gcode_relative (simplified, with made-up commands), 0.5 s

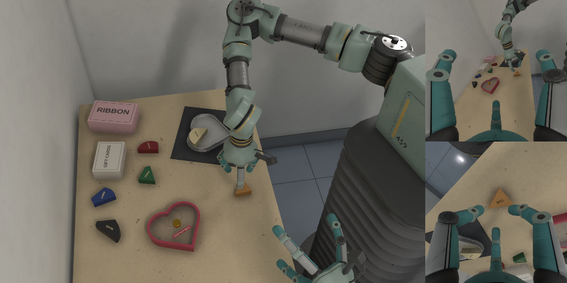R 404 -262 64, 0 0 -100, 99 11 0, 50, tips 0 -33 147, 29 16 146, -29 16 146. L 443 69 286, 6 -100 -7, -99 -7 12, 142, tips 0 82 147, 71 -41 147, -71 -41 147. Base. Camera 769 411 1139, -25 -58 -77, -91 41 -1

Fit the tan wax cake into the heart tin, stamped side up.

T1 G91 G1 X-1.5 Y6.6 Z-13.9 A0.1 B-0.2 C1.7 S50.1
T2 G91 G1 X-0.1 Y0.2 Z0.0
